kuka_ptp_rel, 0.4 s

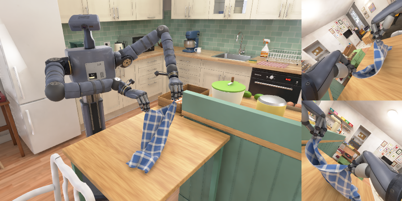R joints 83 13 -94 107 13 -68 88, 553 129 215, 46 26 -85, 78 34 53, 0, tips 15 51 123, 25 46 124, 2 52 127, -12 47 122, -27 49 109. L joints -24 127 -9 117 97 21 11, 536 317 223, 41 -23 -88, -78 42 -47, 0, tips 9 -51 121, 20 -41 122, 4 -56 128, -13 -47 121, -28 -49 109. Torso joints 749. Base. Camera 1395 -362 679, -78 48 -40, 53 85 -2

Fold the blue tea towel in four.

R: PTP_REL {A1 0.01, A2 -0.09, A3 0.01, A4 -0.02, A5 0.01, A6 -0.09, A7 -0.02}
L: PTP_REL {A1 2.31, A2 -2.38, A3 -0.73, A4 0.24, A5 -1.76, A6 -2.31, A7 0.38}
